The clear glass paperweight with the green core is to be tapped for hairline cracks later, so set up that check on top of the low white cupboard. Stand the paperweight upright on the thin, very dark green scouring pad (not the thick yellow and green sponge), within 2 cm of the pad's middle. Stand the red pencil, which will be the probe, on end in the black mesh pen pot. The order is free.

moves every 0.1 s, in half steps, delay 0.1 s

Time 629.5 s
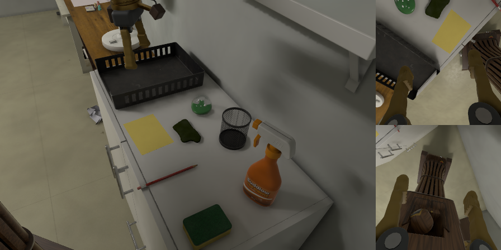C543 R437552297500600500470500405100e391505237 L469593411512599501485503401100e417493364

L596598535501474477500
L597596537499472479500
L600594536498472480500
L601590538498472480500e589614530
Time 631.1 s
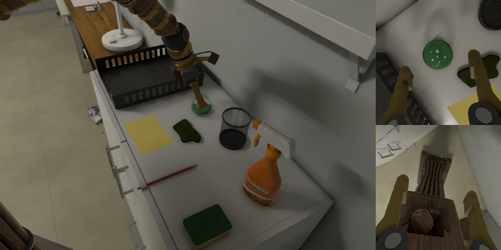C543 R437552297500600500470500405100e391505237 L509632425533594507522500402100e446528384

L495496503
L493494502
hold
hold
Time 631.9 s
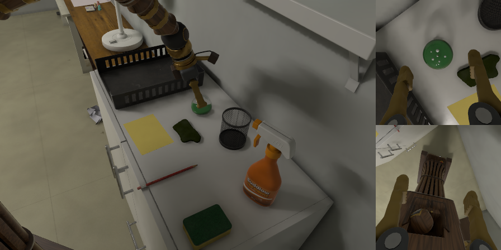C543 R437552297500600500470500405100e391505237 L509632425533594507522500402100e446527384

L521562512
L523568514
L518562510
L512548507501498498500
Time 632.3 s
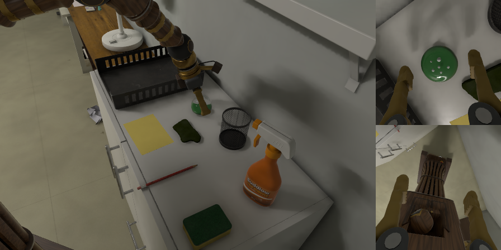C543 R437552297500600500470500405100e391505237 L513642426533594507522500402100e449536387

L505528504
hold
hold
L496498502500500497460
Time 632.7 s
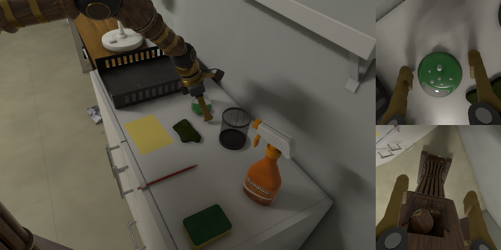C543 R437552297500600500470500405100e391505237 L514647427533594508522500402100e450542388

L495496503498500499460
L495496503498500499460
hold
hold
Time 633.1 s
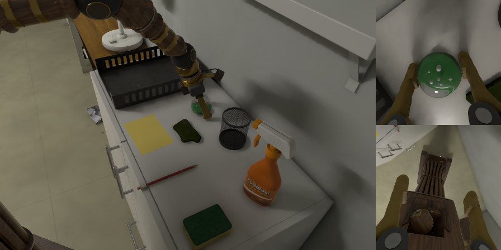C543 R437552297500600500470500405100e391505237 L514647427534594507522500402069e450542388

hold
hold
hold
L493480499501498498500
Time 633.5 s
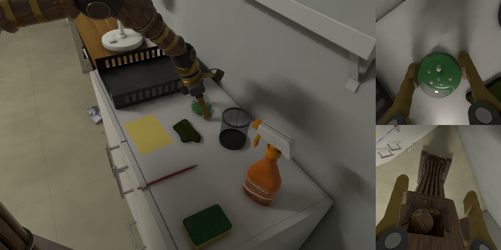C543 R437552297500600500470500405100e391505237 L514647427534594507522500402069e450542389

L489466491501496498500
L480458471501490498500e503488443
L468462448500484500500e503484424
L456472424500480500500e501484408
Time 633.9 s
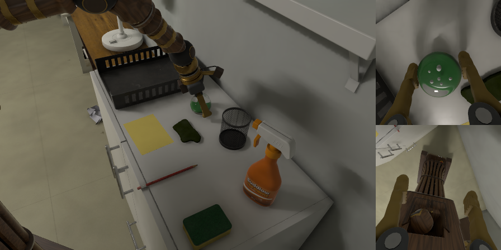C543 R437552297500600500470500405100e391505237 L513643424534594509525500403070e450539387

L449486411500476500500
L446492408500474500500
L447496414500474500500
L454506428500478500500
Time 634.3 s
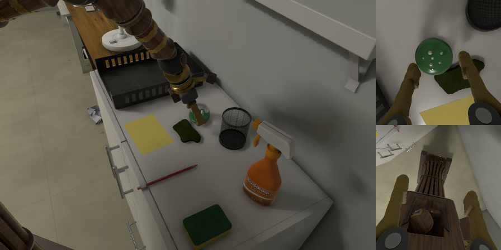C543 R437553297500600500470500405100e391505237 L506641410532594514538500407071e448530375

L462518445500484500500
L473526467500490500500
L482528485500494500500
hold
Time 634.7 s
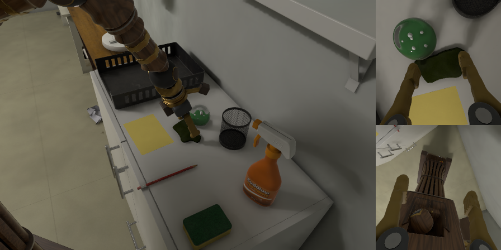C543 R437552297500600500470500405100e391505237 L501643401530594516546501411069e446528367

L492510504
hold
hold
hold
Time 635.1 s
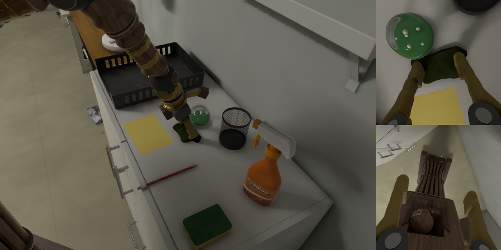C543 R437552297500600500470500405100e391505237 L501645400530594517546501411055e447530367

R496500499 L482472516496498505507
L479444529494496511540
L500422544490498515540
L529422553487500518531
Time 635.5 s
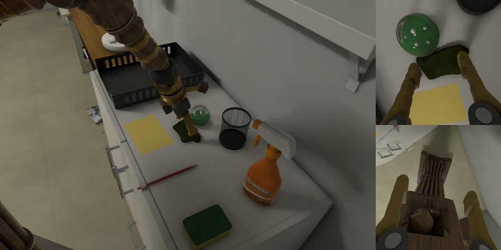C543 R437553297500600500470500405100e391505237 L500641402527595515547501412076e446528365

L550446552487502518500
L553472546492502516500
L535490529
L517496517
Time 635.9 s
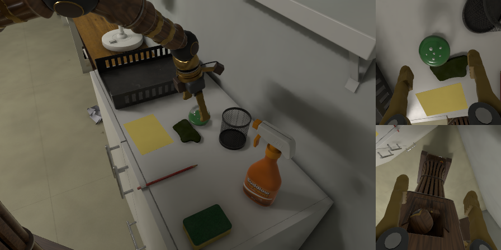C543 R437553297500600500470500405100e391505236 L508632410517598509547500411098e447532366

hold
hold
L497498503498500499500
hold
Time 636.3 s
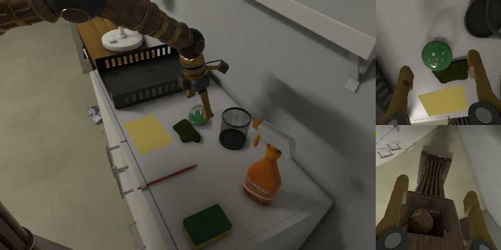C543 R437553297500600500470500405100e391505236 L509632411516598508546500411098e449535367

hold
hold
L499520504
L501546508
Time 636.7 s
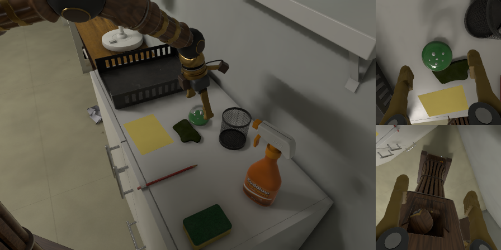C543 R437553297500600500470500405100e391505236 L509632411516598508546499411098e449535368

L503568513500500500500
L504574511e520594517
L502562510e518592510
L502548507e512580507
